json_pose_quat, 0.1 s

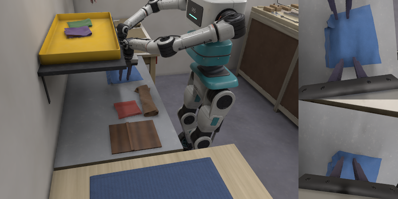R 526 -344 21, 19 5 -98, -98 -9 -19, 35. L 509 -153 20, 14 -22 -97, -99 -9 -12, 37. Base. Camera 657 1172 756, -19 -80 -56, -97 22 1
{"right": {"position": [0.526, -0.344, 0.021], "rotation": [0.081, -0.737, 0.669, -0.054], "gripper": 0.035}, "left": {"position": [0.509, -0.153, 0.020], "rotation": [0.034, 0.729, -0.672, 0.125], "gripper": 0.037}, "base": [0.000, 0.000, 0.000]}

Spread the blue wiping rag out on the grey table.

{"right": {"position": [0.526, -0.343, 0.019]}, "left": {"position": [0.509, -0.153, 0.017], "rotation": [0.034, 0.729, -0.673, 0.125]}}
